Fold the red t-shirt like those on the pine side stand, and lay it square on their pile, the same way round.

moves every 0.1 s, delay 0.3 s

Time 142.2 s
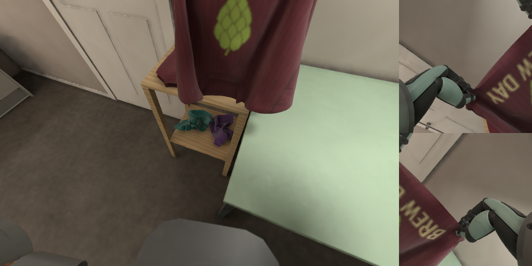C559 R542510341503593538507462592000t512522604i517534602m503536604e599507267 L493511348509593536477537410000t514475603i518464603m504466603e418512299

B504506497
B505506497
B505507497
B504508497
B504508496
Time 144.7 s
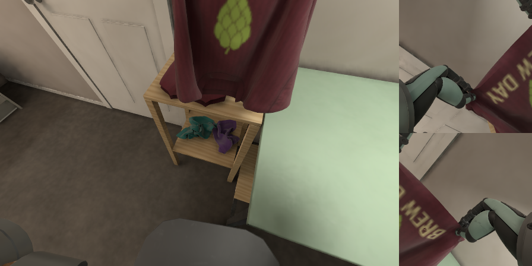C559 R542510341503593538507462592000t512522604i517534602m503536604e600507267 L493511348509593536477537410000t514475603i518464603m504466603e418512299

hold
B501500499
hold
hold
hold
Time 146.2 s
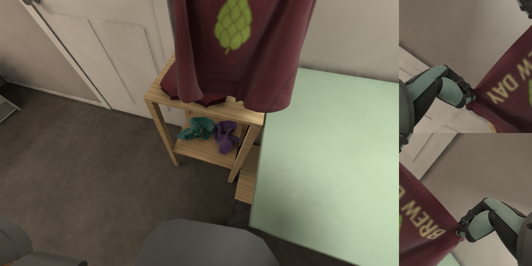C559 R542510341503593538507462592000t512522604i517534602m503536604e599507267 L493511348509593536477537410000t514475603i518464603m504466603e418512299

hold
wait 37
B500505498
B499516493
B498529488
B498541484
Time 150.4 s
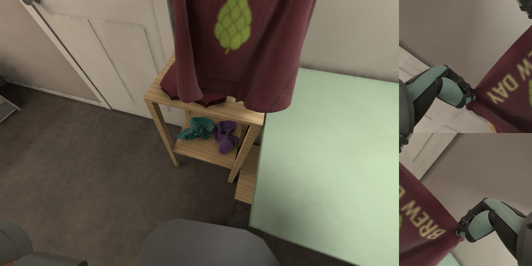C559 R542510341503593538507462592000t512522604i517534602m503536604e599507267 L493511348509593536477537410000t514475603i518464603m504466603e418512299

B498551480
B498557477
B498560476
B497560476
B497556477
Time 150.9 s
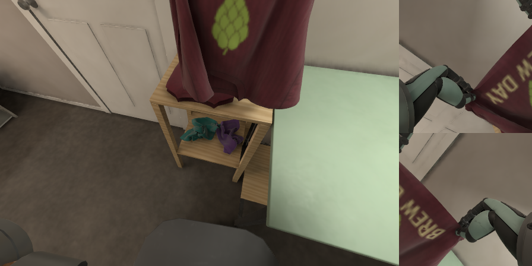C559 R541510341502593538507462592000t512522604i517534602m503536604e598506268 L492511348509593536477537410000t514475603i518464603m504466603e416513299

B498550479
B499542483
B499531487
B499519492
B501507497
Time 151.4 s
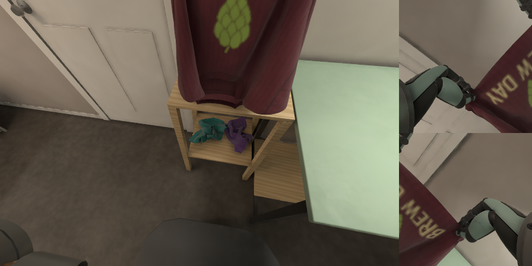C559 R542510341503593538507462592000t512522604i517534602m503536604e598507267 L493511348509593536477537410000t514475603i518464603m504466603e417512300

B510500500
B523499501
B535499500
B544500500
B548501500
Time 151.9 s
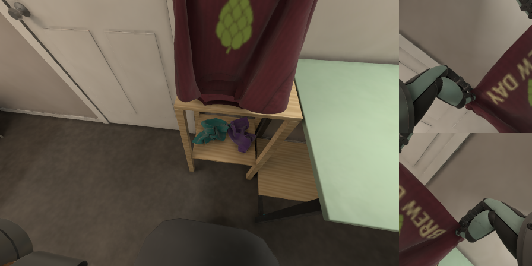C558 R543510341503592538507462592000t512522604i517534602m503536604e601507268 L494510348509593537477538410000t514475603i518464603m504466603e420512301

B547500500
B541500500
B530500500
B517500500
hold
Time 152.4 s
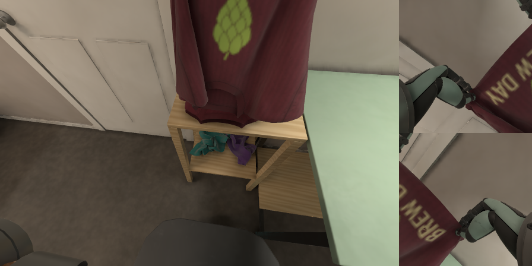C559 R542511341503593537507463593000t512522604i517534602m503536604e600507266 L493511349509593535477537410000t514475603i518464603m504466603e418512298

hold
hold
hold
hold
hold
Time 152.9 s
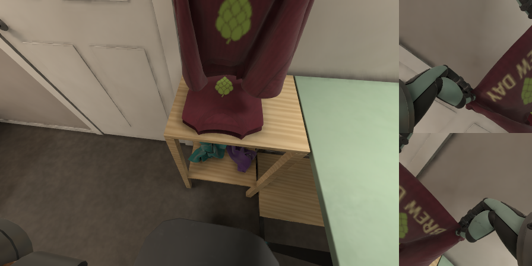C559 R542510340503592538507462592000t512522604i517534602m503536604e600506266 L493510347509593536477537410000t514475603i518464603m504466603e418512298

hold
hold
hold
hold
R500500500 L500500500
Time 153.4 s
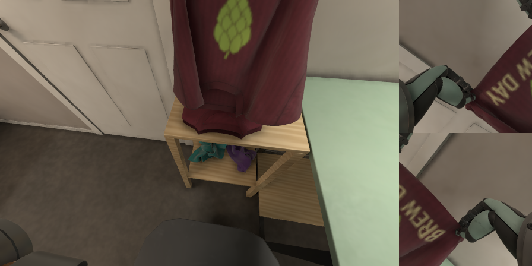C559 R542511341503593537507462592000t512522604i517534602m503536604e599507267 L493511348509593536477537410000t514475603i518464603m504466603e418512299

hold
R500498499
hold
hold
hold
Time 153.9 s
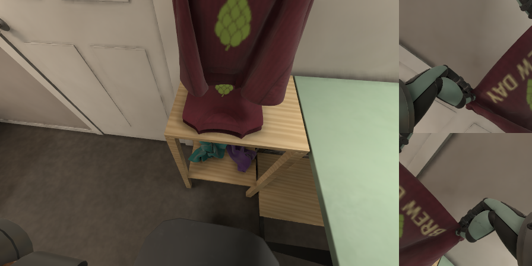C559 R542511341503593538507462592000t512522604i517534602m503536604e599507267 L493511349509593536477537410000t514475603i518464603m504466603e418513299

L500498499
hold
hold
hold
hold
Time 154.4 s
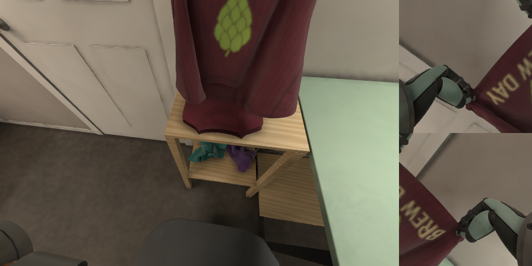C559 R542510341503593538507462592000t512522604i517534602m503536604e599507267 L493511348509593536477537410000t514475603i518464603m504466603e418512299

hold
hold
hold
hold
hold
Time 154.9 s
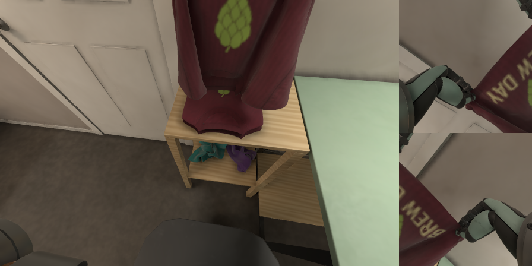C559 R542511341503593538507462592000t512522604i517534602m503536604e599507267 L493511348509593536477537410000t514475603i518464603m504466603e418512299

hold
hold
hold
hold
hold
